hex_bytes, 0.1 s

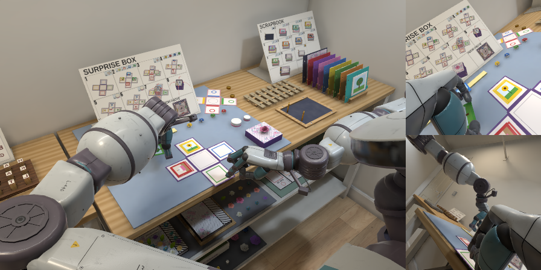R 90 681 688, -69 70 15, -69 -71 13, 0, tips 30 55 100, 26 59 153, 8 54 93. L -132 670 796, 5 100 3, 36 1 -93, 27, tips 24 -25 134, 25 -91 135, 9 -55 83. Base. Camera 1548, 0 61 79, 100 0 0

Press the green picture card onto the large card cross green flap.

800800800800800800FFF80080080080080080080080080086788580282C7FE63AE5A8008008008008008008008007F3800800800
